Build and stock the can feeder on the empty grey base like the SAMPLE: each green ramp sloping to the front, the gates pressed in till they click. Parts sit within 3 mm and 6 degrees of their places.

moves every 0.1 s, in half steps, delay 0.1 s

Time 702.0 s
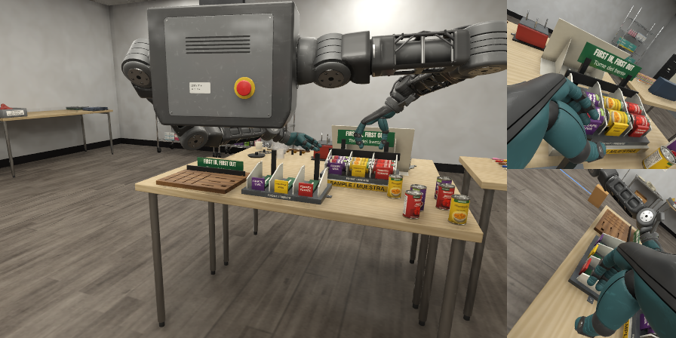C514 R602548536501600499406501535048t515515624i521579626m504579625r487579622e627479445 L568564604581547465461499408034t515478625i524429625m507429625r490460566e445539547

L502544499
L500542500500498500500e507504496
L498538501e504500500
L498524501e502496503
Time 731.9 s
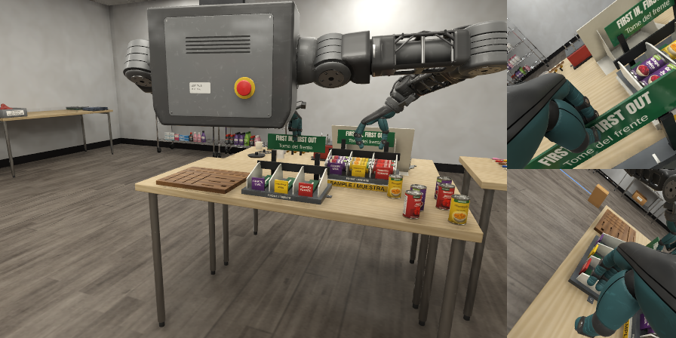C514 R602548536501600499406501535048t515515624i521579626m504579625r487579622e627479445 L547554613506600508459509409000t515459623i524447625m506447625r490456556e446518561

L502502499503498501500
hold
hold
L500502500
L500506500
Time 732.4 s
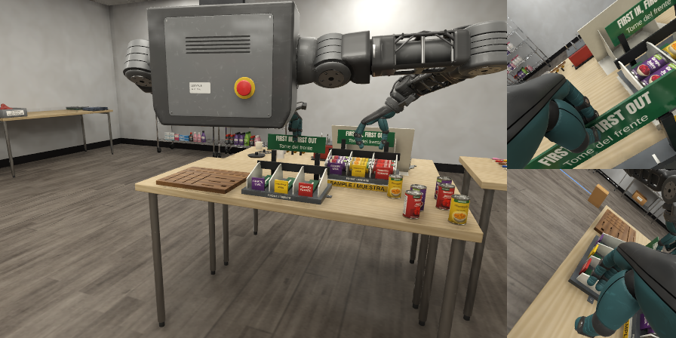C514 R602548536501600499406501535048t515515624i521579626m504579625r487579622e627479445 L547555613505599509460510409000t515459623i524447625m506447625r490456556e446518561

L500510500
L500512500
L500512500
L500512500
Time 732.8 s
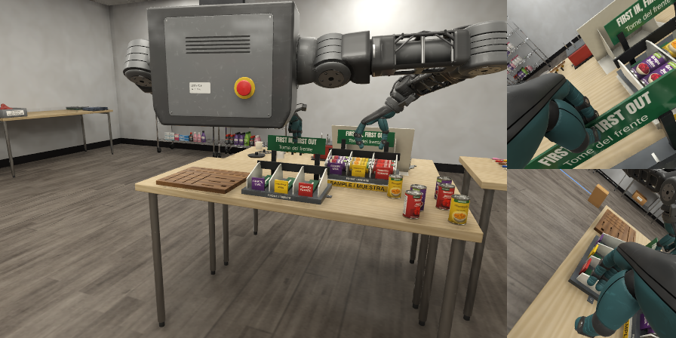C514 R602548536501600499406501535048t515515624i521579626m504579625r487579622e627479445 L547557613505599509460510409000t515459623i524447625m506447625r490456556e446519560

L500512500
L500512500
L500512500
L500512500
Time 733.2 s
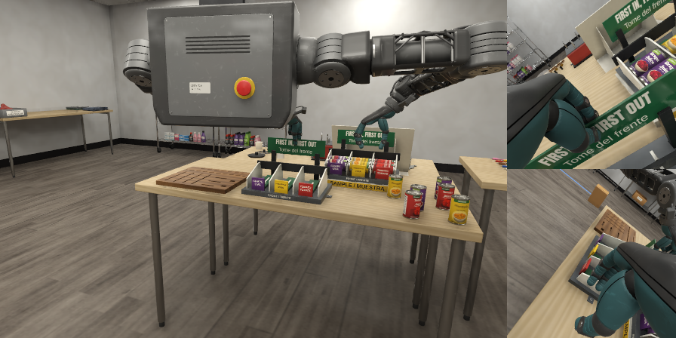C514 R602548536501600499406501535048t515515624i521579626m504579625r487579622e627479445 L547559613505599509460510409000t515459623i524447625m506447625r490456556e446520560

L500512500
L500512500
L500508500
L500504500
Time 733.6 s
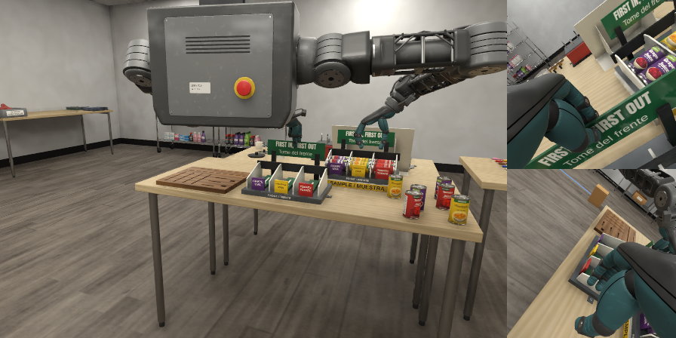C514 R602548536501600499406501535048t515515624i521579626m504579625r487579622e627479445 L547562613505599509460510409000t515459623i524447625m506447625r490456556e446521559

hold
hold
Lt501479491i497513495m499512494
Lt500501500i500501500m500501500
Lt500502500i500498500m501498500
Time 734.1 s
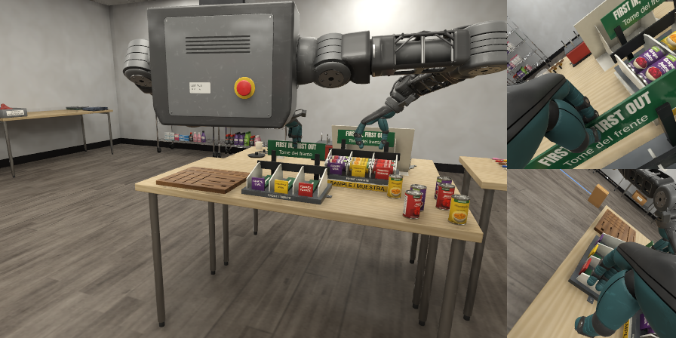C514 R602548536501600499406501535048t515515624i521579626m504579625r487579622e627479445 L547562613506599509460511409000t515460623i524447626m505447625r490456556e446521559

Lt500503500i500496500m501496500
hold
L500502500
Li500499500r500502503
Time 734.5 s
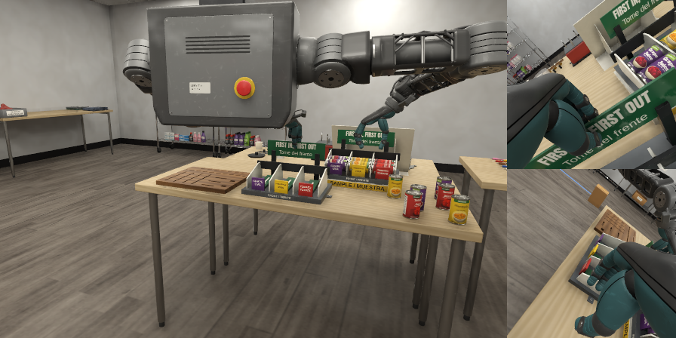C514 R602548536501600499406501535048t515515624i521579626m504579625r487579622e627479445 L547562613505599509460510409006t515464624i524443626m506443625r490456556e446521559

Lr500501505
Lt500500501m501499500r500501505
Lr500501506
Lt500505501i500495500m500495500
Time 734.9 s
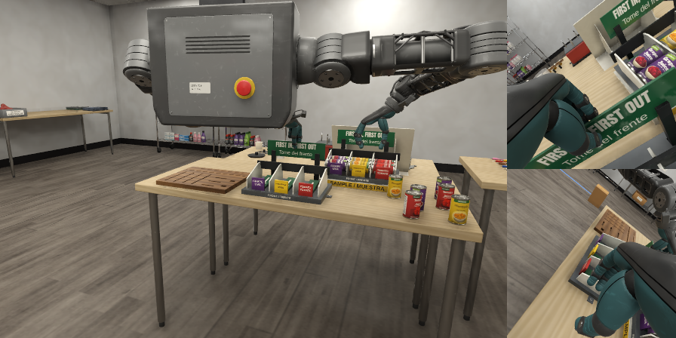C514 R602548536501600499406501535048t515515624i521579626m504579625r487579622e627479445 L547562613505599509460510409006t515464624i524443626m506443626r490458561e446521559

Lr500501504
Lr500501502
hold
hold
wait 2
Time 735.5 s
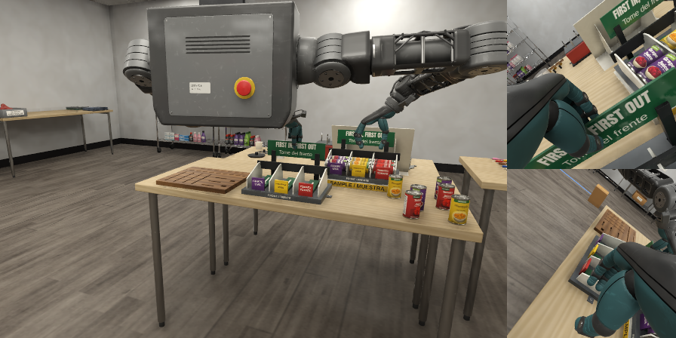C514 R602548536501600499406501535048t515515624i521579626m504579625r487579622e627479445 L547562613505599509460510409016t515469625i524438626m506438626r490460566e446521559

hold
Rt500499500i501501500
Rt500494501i501508501m500504501r500494498
Rt500484501i502517501m501513501r501477487
Rt500477499i502523499m502522500r502465468
Rt500480498i502515498m502522499r503470455
Ri501509498r502486461
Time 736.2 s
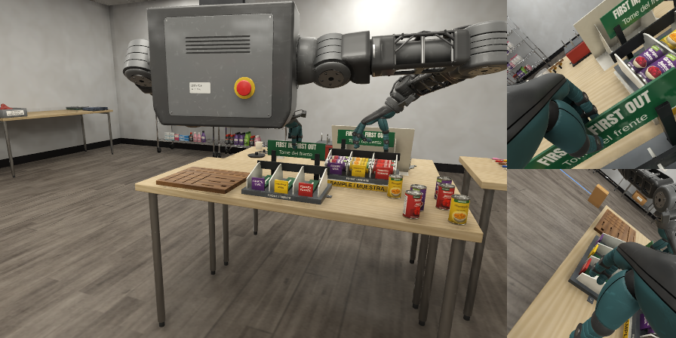C514 R602548536501600499406501535088t515496625i523601626m505596626r489547598e627479445 L547562613505599509460510409016t515469625i524438626m506438626r490460566e446521559

hold
Rr500500492
Rm500501500r500501497
hold
